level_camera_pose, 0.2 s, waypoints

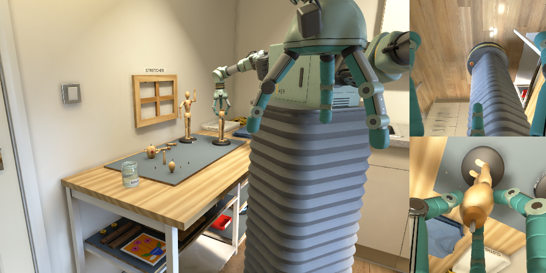R 109 260 1666, 8 100 -3, -84 8 54, 42, tips 0 -28 146, 25 15 146, -25 15 146. L 148 68 345, 1 100 0, -100 1 5, 142, tips 0 82 147, 71 -41 147, -71 -41 147. Base. Camera 475, 0 24 97, 100 0 0
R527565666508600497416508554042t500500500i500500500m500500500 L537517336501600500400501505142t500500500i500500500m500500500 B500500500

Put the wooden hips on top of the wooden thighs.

R527570666508600497415508552027t500519493i475487488m523486488
